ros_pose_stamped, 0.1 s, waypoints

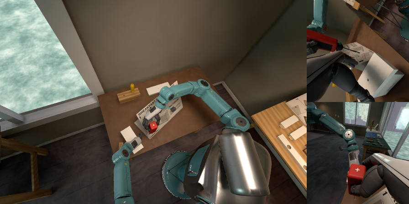R 472 1 1095, -41 39 -83, 69 73 0, 35, tips 8 22 123, 20 71 125, 5 74 126. L 546 108 959, 40 -16 -90, 39 92 1, 96, tips 15 10 124, 21 -104 125, 4 -104 125. Base. Camera 392 238 1910, 18 -42 -89, -85 -52 7
right_pose: {position: {x: 0.4719, y: 0.0007, z: 1.0949}, orientation: {x: -0.353, y: -0.888, z: -0.109, w: 0.274}}
right_gripper: {position: 0.0351}
right_thumb: {thumb_x: 0.0081, thumb_y: 0.0222, thumb_z: 0.1232}
right_index: {index_x: 0.0200, index_y: 0.0709, index_z: 0.1254}
right_middle: {middle_x: 0.0046, middle_y: 0.0737, middle_z: 0.1259}
left_pose: {position: {x: 0.5459, y: 0.1079, z: 0.9594}, orientation: {x: 0.193, y: 0.957, z: -0.040, w: 0.215}}
left_gripper: {position: 0.0960}
left_thumb: {thumb_x: 0.0152, thumb_y: 0.0104, thumb_z: 0.1236}
left_index: {index_x: 0.0207, index_y: -0.1042, index_z: 0.1247}
left_middle: {middle_x: 0.0038, middle_y: -0.1043, middle_z: 0.1254}
base: {forward: 0.0000, left: 0.0000, turn_left: 0.000}

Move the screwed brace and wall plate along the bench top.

right_pose: {position: {x: 0.4725, y: 0.0004, z: 1.0954}, orientation: {x: -0.355, y: -0.887, z: -0.113, w: 0.274}}
right_gripper: {position: 0.0209}
right_thumb: {thumb_x: 0.0163, thumb_y: 0.0640, thumb_z: 0.1055}
right_index: {index_x: 0.0200, index_y: 0.0422, index_z: 0.1151}
right_middle: {middle_x: 0.0050, middle_y: 0.0558, middle_z: 0.1201}
left_pose: {position: {x: 0.5496, y: 0.1060, z: 0.9514}, orientation: {x: 0.194, y: 0.956, z: -0.045, w: 0.218}}
left_gripper: {position: 0.0935}
left_thumb: {thumb_x: 0.0152, thumb_y: 0.0055, thumb_z: 0.1246}
left_index: {index_x: 0.0207, index_y: -0.0993, index_z: 0.1257}
left_middle: {middle_x: 0.0038, middle_y: -0.0993, middle_z: 0.1254}
base: {forward: -0.0001, left: 0.0002, turn_left: 0.000}
